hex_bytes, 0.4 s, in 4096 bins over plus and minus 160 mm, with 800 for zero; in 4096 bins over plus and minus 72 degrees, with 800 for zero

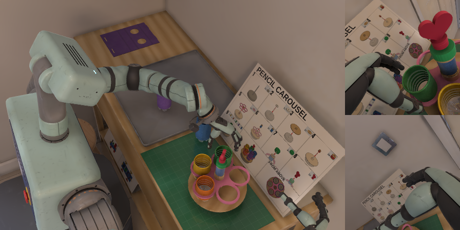R 290 749 414, -22 6 97, 91 37 18, 81, tips 13 -10 103, 18 89 104, 3 90 105. L 167 966 711, 0 98 -19, -100 2 7, 71, tips 13 2 105, 18 -81 106, 4 -81 106. Base. Camera 1116, 1 75 66, 100 -1 0

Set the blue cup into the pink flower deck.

8027FE80580080080000080080080080080080080080080045C9397928458966C41D2800800800800800800800800800800800800
